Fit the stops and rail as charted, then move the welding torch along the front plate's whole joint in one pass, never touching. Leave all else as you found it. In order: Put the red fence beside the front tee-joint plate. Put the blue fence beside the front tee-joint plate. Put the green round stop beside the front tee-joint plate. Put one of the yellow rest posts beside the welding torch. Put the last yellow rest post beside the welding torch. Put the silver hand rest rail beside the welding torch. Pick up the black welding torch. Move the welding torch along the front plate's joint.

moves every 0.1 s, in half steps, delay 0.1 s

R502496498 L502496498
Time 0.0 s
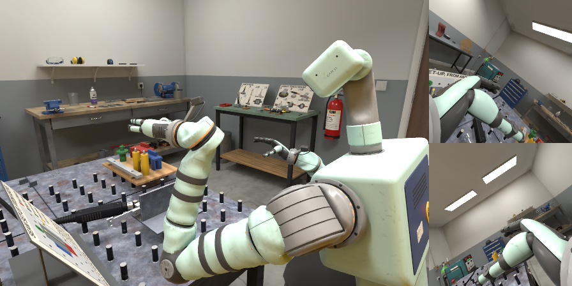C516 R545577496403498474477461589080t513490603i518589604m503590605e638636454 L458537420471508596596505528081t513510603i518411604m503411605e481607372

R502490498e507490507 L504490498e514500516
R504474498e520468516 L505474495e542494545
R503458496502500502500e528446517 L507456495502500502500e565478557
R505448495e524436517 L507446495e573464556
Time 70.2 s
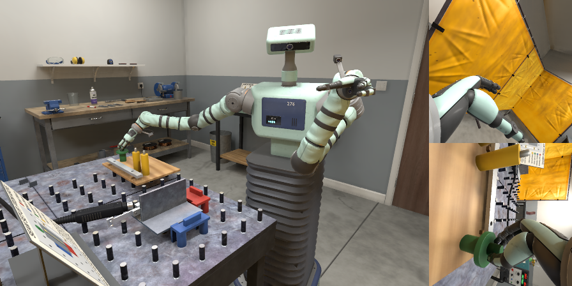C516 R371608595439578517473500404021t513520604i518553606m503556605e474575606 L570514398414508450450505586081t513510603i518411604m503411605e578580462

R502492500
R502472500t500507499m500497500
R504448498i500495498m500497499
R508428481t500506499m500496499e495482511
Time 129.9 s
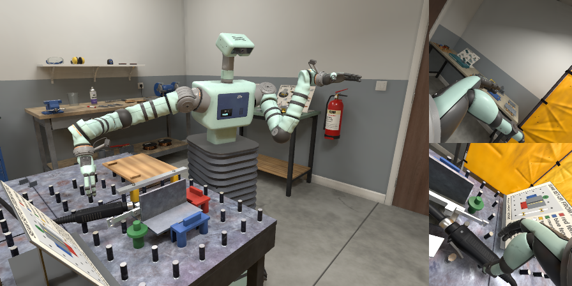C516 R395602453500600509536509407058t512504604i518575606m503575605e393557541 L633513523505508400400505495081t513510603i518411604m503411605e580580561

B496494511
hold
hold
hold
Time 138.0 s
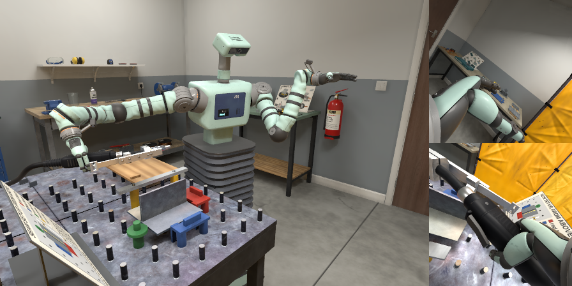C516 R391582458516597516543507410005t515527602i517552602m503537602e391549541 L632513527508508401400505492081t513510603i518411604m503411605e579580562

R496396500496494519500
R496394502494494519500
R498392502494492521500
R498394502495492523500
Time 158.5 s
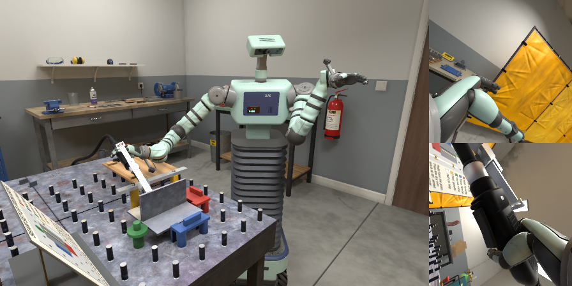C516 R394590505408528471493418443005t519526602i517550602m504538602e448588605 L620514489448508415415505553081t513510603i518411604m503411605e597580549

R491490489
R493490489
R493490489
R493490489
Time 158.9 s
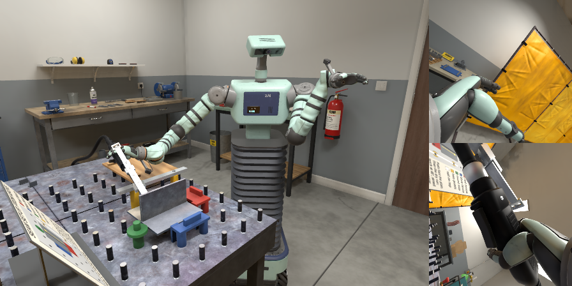C516 R391591502408528471493418443005t519526602i517550602m504538602e448587602 L620514489448508415415505553081t513510603i518411604m503411605e597580549

R493490489
R493490489
R493490491
R493490489
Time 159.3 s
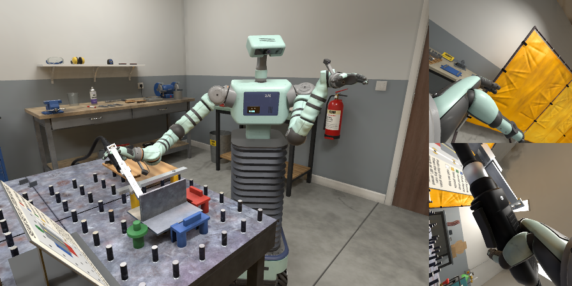C516 R387591499408527471494418443005t519526602i517550602m504538602e447585597 L620514489448508415415505553081t513510603i518411604m503411605e597580549

R493490489
R493490489
R491490491
R491488489
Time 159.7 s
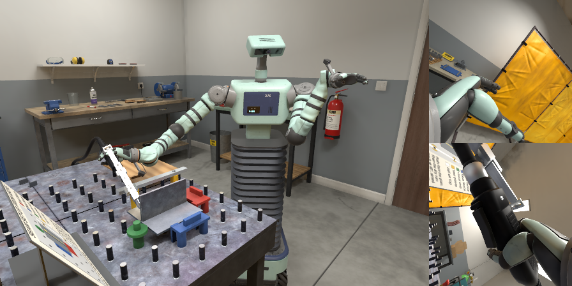C516 R385591496408528471494418443005t519526602i517550602m504538602e448584594 L620514489448508415415505553081t513510603i518411604m503411605e597580549

R493490489
R493488489
R493488491
R495488491
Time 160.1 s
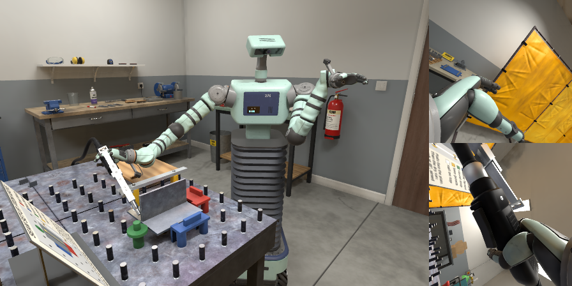C516 R381591493408527471494418443005t519526602i517550602m504538602e448582588 L620514489448508415415505553081t513510603i518411604m503411605e597580549

R499490494
hold
hold
hold
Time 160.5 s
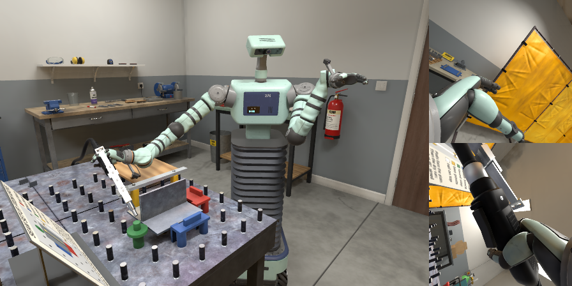C516 R380591492408528471493418443005t519526602i517550602m504538602e448581587 L620514489448508415415505553081t513510603i518411604m503411605e597580549

Rt499526489m500493496
R509482507
R514468518502502500500
R524456529504500502500
R535450540504500502500
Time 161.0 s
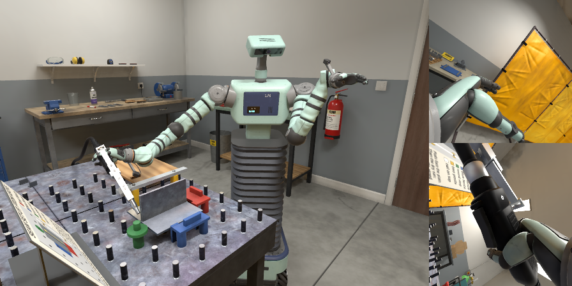C516 R381588494408528471494419442005t519526602i517550602m505538602e446582593 L619514489448508415415505553081t513510603i518411604m503411605e597580549

R544456547e487506556
R553466552502502502500e491510558
R559478553e499516557
R563486553e505520556
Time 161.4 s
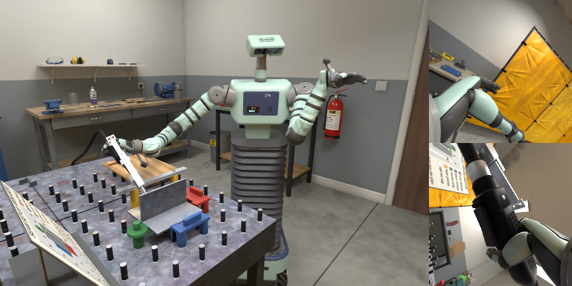C516 R390582505408527471494419442005t521526602i517550602m505537602e445585607 L619514489448508415415505553081t513510603i518411604m503411605e597580550

R563486553
R561488555t496527489m500493497
R561488557
R563488557
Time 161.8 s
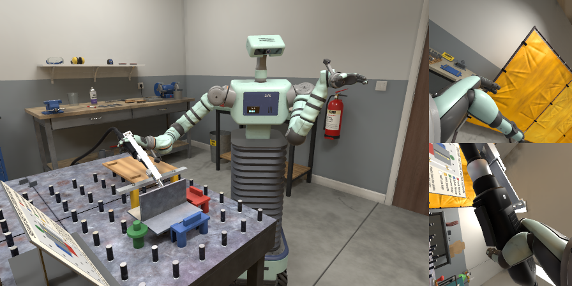C516 R401582515408527471495419442005t521526602i517550602m504538602e446588617 L619514489448508415415505553081t513510603i518411604m503411605e597580549

R563488555
R565490551e517512540
R561494541t495527489i501497500
R554494530
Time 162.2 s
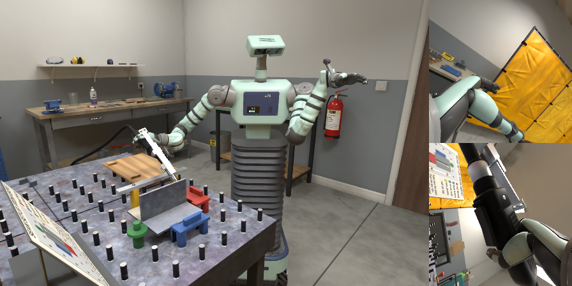C516 R413582526408527470495419442005t520526602i517550602m503538602e450591628 L619513489448508415415505553081t513510603i518411604m503411605e597580550

R540496515
R521498504
R510498499
R506498499
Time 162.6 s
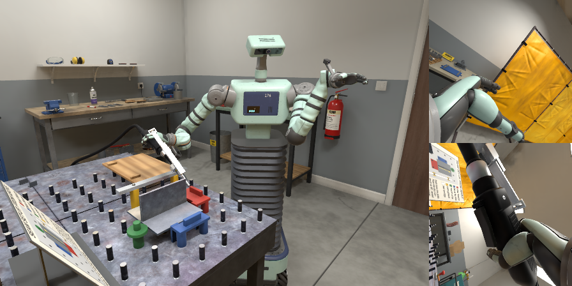C516 R420583530408527471495419442006t519526602i517551603m503538602e453594631 L620514489448508415415505552081t513510603i518411604m503411605e597580550

R506496499
R506496499
R506494499502502500500
R506494499
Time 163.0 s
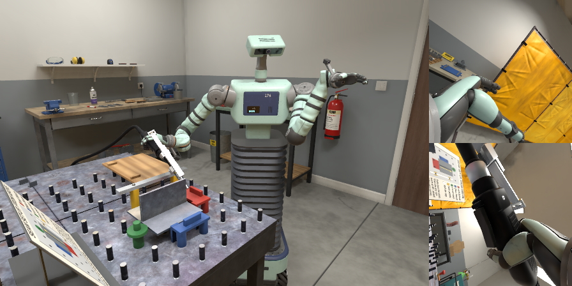C516 R419585529408527471495419442006t519526602i517551603m503538603e453594630 L619513489448508415415505553081t513510603i518411604m503411605e597580550

R506494501
R506494501
hold
R506492501
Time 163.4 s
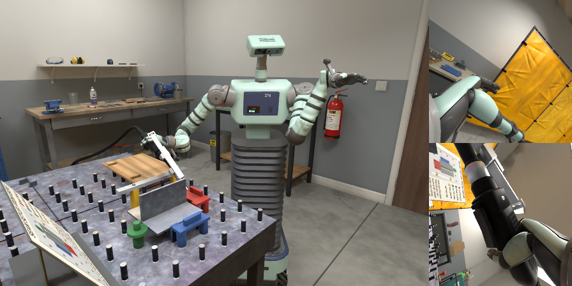C516 R419585528408527470495419441006t518526602i517551603m503538603e453594630 L620514489448508415415505553081t513510603i518411604m503411605e597580550

hold
hold
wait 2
R504494502
R502498500
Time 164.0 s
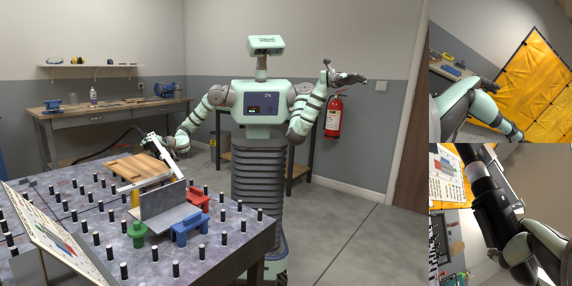C516 R419586528408527470495419441006t518526602i517551603m503538603e453594630 L620514489448508415415505553081t513510603i518411604m503411605e597580550

R500498500
R500496502
R500496502
R502496502
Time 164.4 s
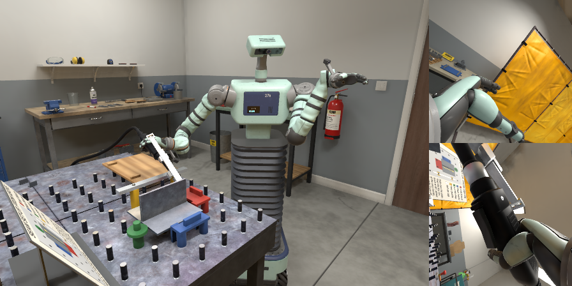C516 R418587528408526471495419441006t517526602i518551603m503538603e453594629 L620514489448508415415505553081t513510603i518411604m503411605e597580550

R502494502
R502494502500500498500
hold
R504492502
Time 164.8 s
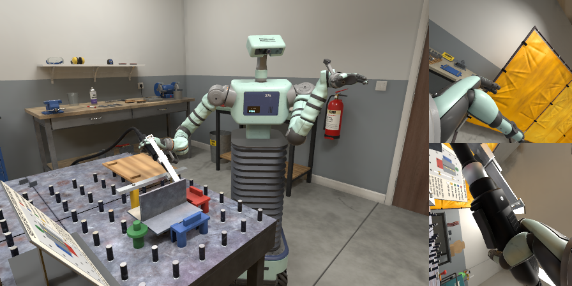C516 R417588527408526470496419441006t517526602i518551603m503538603e453594629 L620514489448508415415505553081t513510603i518411604m503411605e597580550

R504492502m501491495
hold
hold
hold
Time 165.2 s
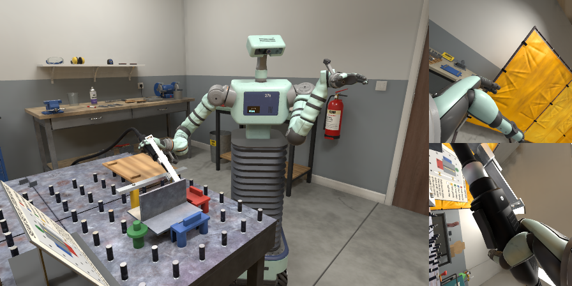C516 R417588527408526470496419441006t517526602i518551603m504538602e453594629 L620514489448508415415505553081t513510603i518411604m503411605e597580550

hold
R502492500
R497490494
R495490493t500526489
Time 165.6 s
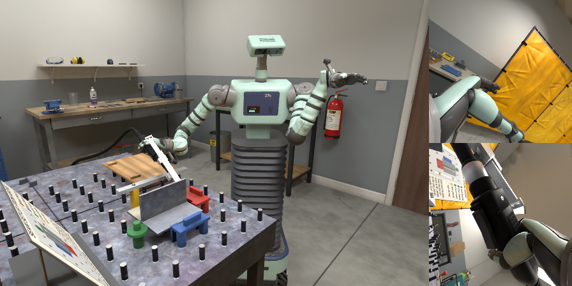C516 R416588526408526470496419441006t517526602i518551603m504538602e453594628 L620514489448508415415505553081t513510603i518411604m503411605e597580550

R495490493
R495490491
R495490491e492496483
R495490491e492494483
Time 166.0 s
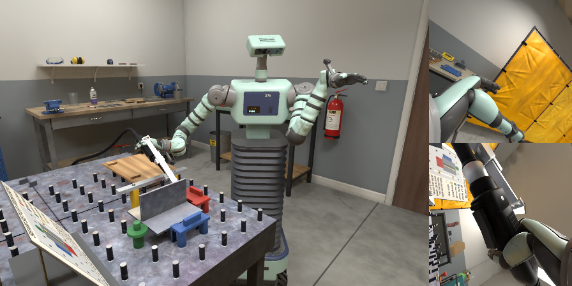C516 R413588524408526470496419441006t518526602i518551603m504538602e451593626 L620514489448508415415505553081t513510603i518411604m503411605e597580550

R493492489
R493492489
R493490489
R493490489
